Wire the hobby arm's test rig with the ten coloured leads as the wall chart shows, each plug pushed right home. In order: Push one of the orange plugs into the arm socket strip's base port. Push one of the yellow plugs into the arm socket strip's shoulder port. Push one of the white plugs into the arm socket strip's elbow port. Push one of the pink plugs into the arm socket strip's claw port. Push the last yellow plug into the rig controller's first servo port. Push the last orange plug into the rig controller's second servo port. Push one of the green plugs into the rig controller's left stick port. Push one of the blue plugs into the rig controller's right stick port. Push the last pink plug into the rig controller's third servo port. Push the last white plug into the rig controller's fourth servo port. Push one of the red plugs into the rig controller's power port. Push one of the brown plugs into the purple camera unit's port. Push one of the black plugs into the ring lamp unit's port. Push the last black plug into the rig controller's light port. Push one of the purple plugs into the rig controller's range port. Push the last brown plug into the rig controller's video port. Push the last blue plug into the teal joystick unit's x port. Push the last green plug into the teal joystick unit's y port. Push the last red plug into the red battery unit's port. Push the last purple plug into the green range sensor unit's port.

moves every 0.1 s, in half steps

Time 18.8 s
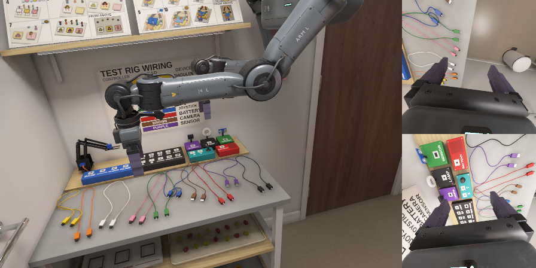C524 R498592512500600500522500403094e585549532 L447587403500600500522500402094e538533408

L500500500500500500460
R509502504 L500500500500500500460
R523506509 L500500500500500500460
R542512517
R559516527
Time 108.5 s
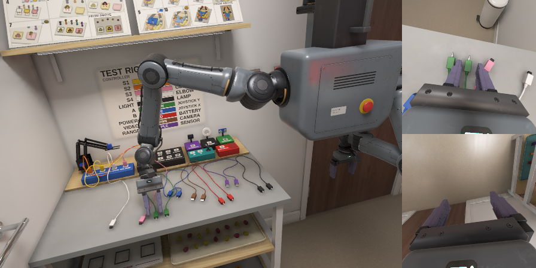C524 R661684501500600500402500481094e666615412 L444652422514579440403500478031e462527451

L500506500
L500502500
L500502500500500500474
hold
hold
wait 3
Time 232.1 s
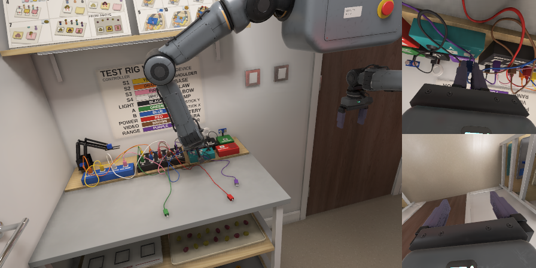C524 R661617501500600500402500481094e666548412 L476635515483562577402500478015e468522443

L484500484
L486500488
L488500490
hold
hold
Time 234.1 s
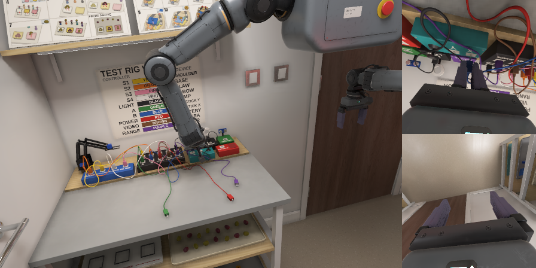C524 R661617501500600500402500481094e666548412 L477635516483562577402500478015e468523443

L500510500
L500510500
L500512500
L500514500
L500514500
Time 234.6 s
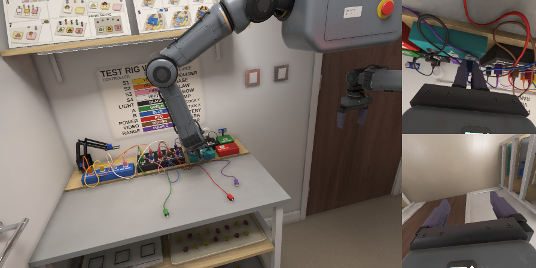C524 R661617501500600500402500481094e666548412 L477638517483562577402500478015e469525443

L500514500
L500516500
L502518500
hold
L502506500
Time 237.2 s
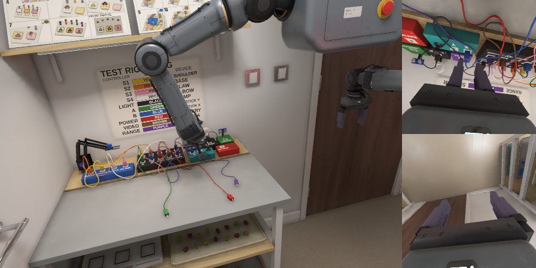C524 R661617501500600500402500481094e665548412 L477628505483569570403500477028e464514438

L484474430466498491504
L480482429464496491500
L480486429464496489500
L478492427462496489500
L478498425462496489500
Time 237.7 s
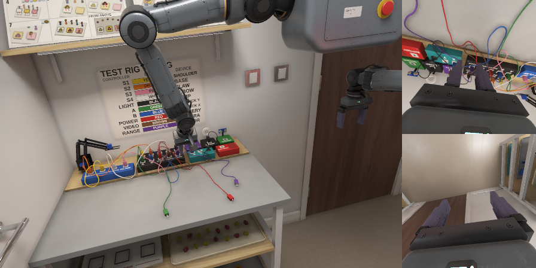C524 R661617501500600500402500481094e665548412 L472623485488590543404500473032e460493430

L478504425464496489500
L478508423464496489500
L476512425462496489500
L476516423462496489503
L476520423464496489500
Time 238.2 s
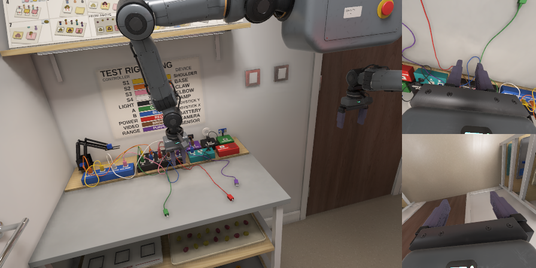C524 R661617501500600500402500481094e666548412 L466626464497599510405500470032e460487428

L476522421464496489500
L478524421462496487500
L478526423462496487500
L478526421464496487500
L478526419464496487500
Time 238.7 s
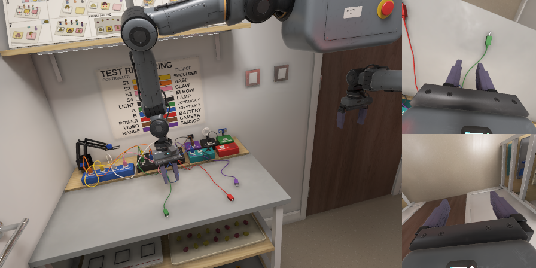C524 R661617501500600500402500481094e666548412 L459633442510597476406501466035e460494432

L476526421464496487500e505552534
L478526427466496487500
L481526440468496489500
L487526448470498491500
L491526468476500491500
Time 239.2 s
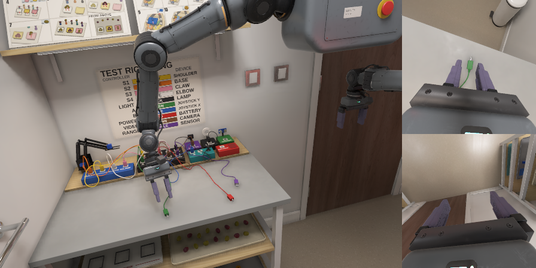C524 R661617501500600500402500481094e666548412 L454640425521584450407500463035e463511442

L494522484482500494500
L498516494488500496500
L498512498492500498500
hold
hold
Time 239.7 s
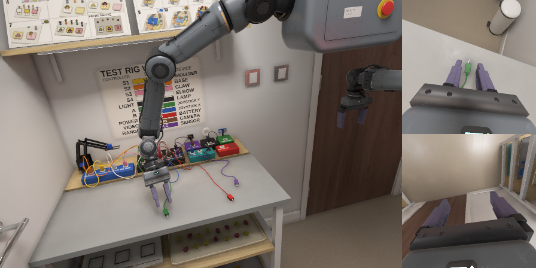C524 R661617501500600500402500481094e666548412 L454643424524579443407500462035e467521449

L500500500
hold
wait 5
L498500500
hold
hold
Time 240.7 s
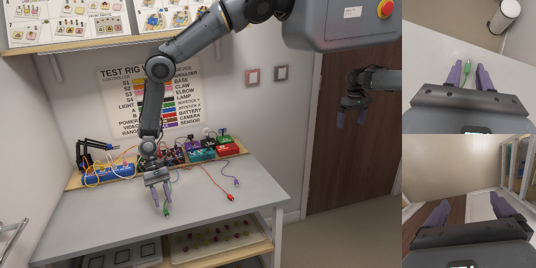C524 R661617501500600500402500481094e666548412 L454643424523579443407500462035e467521449

L500502500
L500512500
L500524500500498500500
L500532500
L500532498
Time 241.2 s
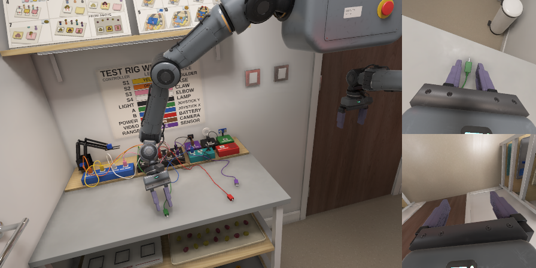C524 R661617501500600500402500481094e666548412 L454649424524579443408501461035e471527451

L500524500
L500516500
L498508500
hold
hold
L500502500500500500465
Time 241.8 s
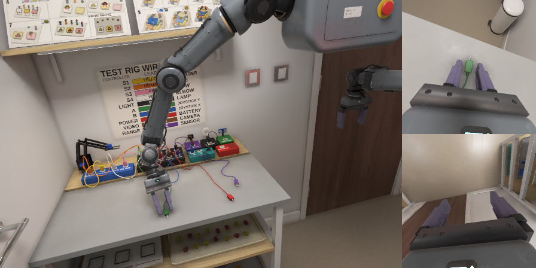C524 R661617501500600500402500481094e666548412 L454652424524579443408500461035e474532453

hold
hold
hold
hold
hold
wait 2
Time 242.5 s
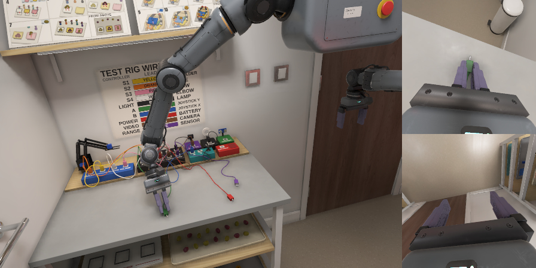C524 R661617501500600500402500481094e666548412 L453652424524579443408500461015e474532453

L502490500506500502500
L502476500512500504500
L498456504520500508500
L504446518530500511500
L513448540534502513500
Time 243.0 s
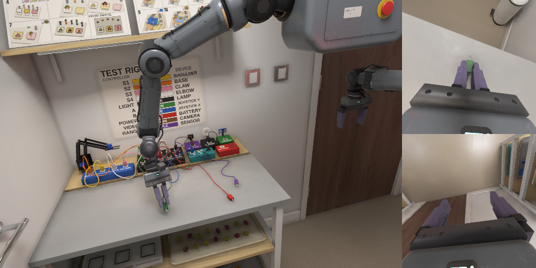C524 R661617501500600500402500481094e665548412 L454644425518588455408500462015e463513440

L522454565534502513500
L532460583534502513500
L534464591534504513500
L534468595536506511500
L534468597536506511500
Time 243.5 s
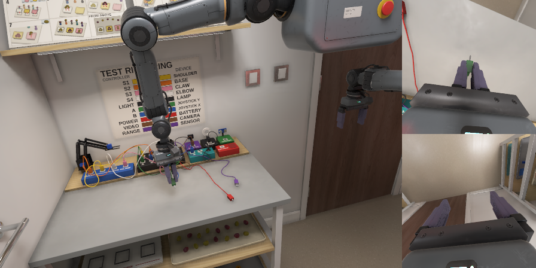C524 R661617501500600500402500481094e666548412 L461633445507598482406500465015e460493431

L534468595534504511500
L534470595534504511500
L532476593536506511500
L532478589536506511500
L532480587536504511500
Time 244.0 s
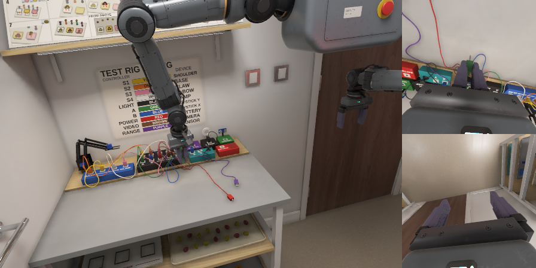C524 R661617501500600500402500481094e666548412 L471625473495598518405501470015e459488429

L530482587536504511500
L530488585536504511500
L530492583536504511500
L530496579536504509500
L528498577536504509500
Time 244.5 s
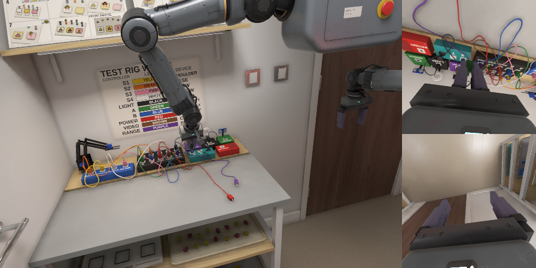C524 R661617501500600500402500481094e666548412 L479621497487586550404501474015e460496432

L526500575536504511500e509560526
L526504575536504511500
L524514571532504509500
L523526559528504507500
L515536540520504504500
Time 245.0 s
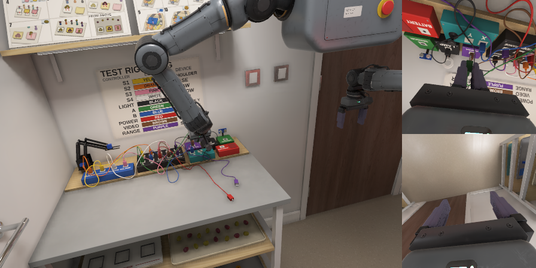C524 R661617501500600500402500481094e666548412 L486624516483566574403500477015e464515439

L508544520510502502500
L502536506
L502522502502500500500
L500510500
hold
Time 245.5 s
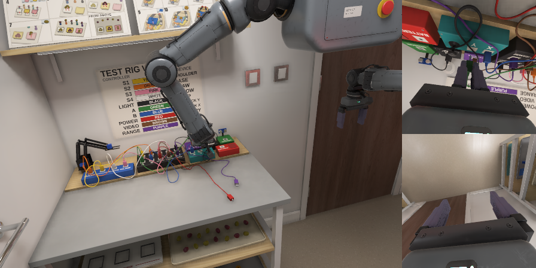C524 R661617501500600500402500481094e666548412 L487631519483561577402501478015e469524442

hold
L500514498
L500522496
L500516488
L496506480
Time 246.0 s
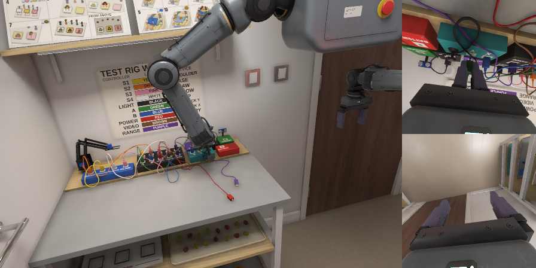C524 R661617501500600500402500481094e666548412 L487635517483562577402501478015e470526442

L495502476
L497500476
L498500480
L498500484
L498500490
